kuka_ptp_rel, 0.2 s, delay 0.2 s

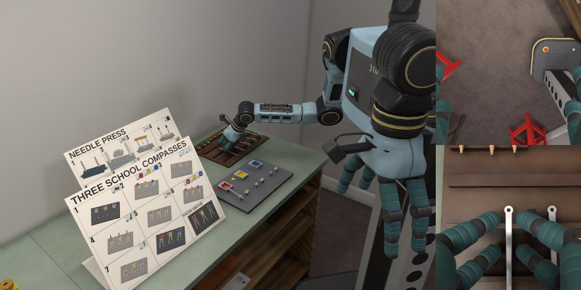R joints -12 17 19 99 2 -68 128, 406 -496 37, 32 -38 -87, -76 -65 0, 13, tips 19 -15 131, 19 15 131, -19 15 131, -19 -15 131. L joints 20 120 -6 105 -59 97 -80, 352 448 468, 0 0 -100, 0 -100 0, 112, tips 19 66 131, 19 -66 131, -19 -66 131, -19 66 131. Torso joints 793. Base. Camera 622 794 814, -12 -85 -51, -98 17 -5

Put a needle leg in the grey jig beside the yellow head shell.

R: PTP_REL {A1 0.02, A2 0.07, A3 -0.03, A4 -0.06, A5 0.04, A6 0.02, A7 0.04}
R: GRIP(11.8)
R: SET_thumb({thumb_x 0.0, thumb_y 1.1, thumb_z -0.7})
R: SET_index({index_x 0.0, index_y -1.7, index_z -0.3})
R: SET_middle({middle_x 0.0, middle_y -2.0, middle_z 0.1})
R: SET_ring({ring_x 0.0, ring_y 2.5, ring_z 0.0})
L: PTP_REL {A1 -0.05, A2 0.00, A3 0.03, A4 -0.02, A5 0.00, A6 -0.01, A7 0.00}
